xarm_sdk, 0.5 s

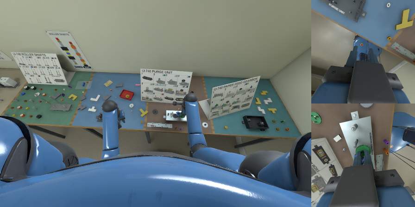R 482 -198 901, 0 0 -100, -100 1 0, 11. L 375 265 960, 0 0 -100, 30 -95 0, 33. Base. Camera 97 3 1726, 50 2 -87, 5 -100 0
right.set_servo_cartesian([481.7, -197.6, 901.0, 179.9, 0.1, -90.4])
right.set_gripper_position(97)
left.set_servo_cartesian([375.3, 264.8, 959.6, -180.0, -0.1, 17.3])
left.set_gripper_position(303)
base.move(0.0, 0.0, 0.0)

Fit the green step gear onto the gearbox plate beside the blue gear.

right.set_servo_cartesian([481.5, -197.6, 894.0, 179.9, 0.1, -90.5])
right.set_gripper_position(214)
base.move(0.1, 0.2, 0.0)
